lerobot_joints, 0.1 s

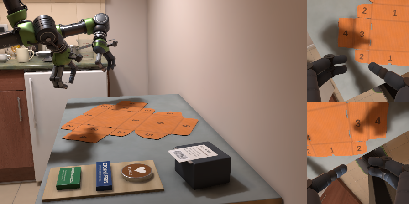R joints -7 -17 120 39 -75 124, 396 -102 171, 6 12 -99, -47 -87 -14, 40, tips 0 -29 129, 12 28 130, -12 28 130. L joints 8 12 89 43 -112 59, 556 195 171, 24 -14 -96, -50 -87 0, 40, tips 0 29 130, 12 -28 130, -12 -28 130. Torso joints 771. Base. Camera 523 -1341 444, 15 95 -27, 99 -16 0
{"right_j1.pos": -6.6, "right_j2.pos": -17.0, "right_j3.pos": 120.0, "right_j4.pos": 39.0, "right_j5.pos": -74.7, "right_j6.pos": 124.1, "right_grip.pos": 31, "right_thumb_x.pos": 0.0, "right_thumb_y.pos": -29.1, "right_thumb_z.pos": 129.3, "right_index_x.pos": 11.5, "right_index_y.pos": 27.6, "right_index_z.pos": 130.3, "right_middle_x.pos": -11.5, "right_middle_y.pos": 27.6, "right_middle_z.pos": 130.3, "left_j1.pos": 8.3, "left_j2.pos": 12.5, "left_j3.pos": 89.0, "left_j4.pos": 43.4, "left_j5.pos": -111.8, "left_j6.pos": 59.0, "left_grip.pos": 32, "left_thumb_x.pos": 0.0, "left_thumb_y.pos": 29.1, "left_thumb_z.pos": 129.6, "left_index_x.pos": 11.5, "left_index_y.pos": -28.1, "left_index_z.pos": 130.4, "left_middle_x.pos": -11.5, "left_middle_y.pos": -28.1, "left_middle_z.pos": 130.4, "t1.pos": 770.9, "forward.pos": 0.0, "left.pos": 0.0, "turn_left.pos": 0.0}

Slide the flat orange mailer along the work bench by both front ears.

{"right_j1.pos": -6.5, "right_j2.pos": -17.0, "right_j3.pos": 119.5, "right_j4.pos": 39.2, "right_j5.pos": -74.4, "right_j6.pos": 123.7, "right_grip.pos": 32, "right_thumb_x.pos": 0.0, "right_thumb_y.pos": -29.3, "right_thumb_z.pos": 129.4, "right_index_x.pos": 11.5, "right_index_y.pos": 27.9, "right_index_z.pos": 130.2, "right_middle_x.pos": -11.5, "right_middle_y.pos": 27.9, "right_middle_z.pos": 130.2, "left_j1.pos": 8.2, "left_j2.pos": 12.4, "left_j3.pos": 88.6, "left_j4.pos": 43.2, "left_j5.pos": -111.4, "left_j6.pos": 58.7, "left_grip.pos": 32, "left_thumb_x.pos": 0.0, "left_thumb_y.pos": 29.1, "left_thumb_z.pos": 129.7, "left_index_x.pos": 11.5, "left_index_y.pos": -28.4, "left_index_z.pos": 130.5, "left_middle_x.pos": -11.5, "left_middle_y.pos": -28.3, "left_middle_z.pos": 130.5, "t1.pos": 745.8, "forward.pos": 0.0, "left.pos": -0.1, "turn_left.pos": 0.0}
